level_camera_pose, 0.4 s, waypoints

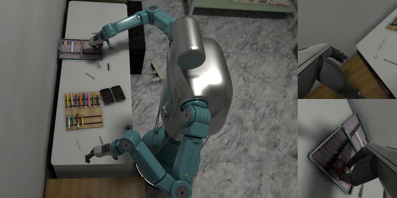R -132 1394 1328, 17 91 38, -98 17 2, 0, tips 15 37 125, 16 58 126, 7 44 72. L -41 1265 550, 0 100 0, 100 0 9, 96, tips 15 12 123, 21 -106 124, 4 -106 125. Base. Camera 1598, 10 82 57, 99 -13 0
R467849582517591538402517502000t500500500i500500500m500500500 L490816388500600500600500509096t500500500i500500500m500500500 B500500500

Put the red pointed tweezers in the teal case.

R467849582517591538402517502005t500495500i500504500
